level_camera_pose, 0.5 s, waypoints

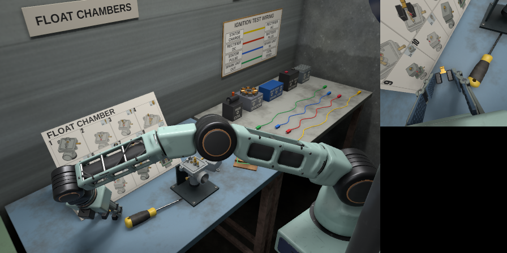R -275 687 639, 7 86 50, 99 0 -13, 49. Base. Camera 719, -1 52 86, 100 3 0
R431672410507586550599500487049 B500500500

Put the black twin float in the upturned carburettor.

R434657411503587549600499495047
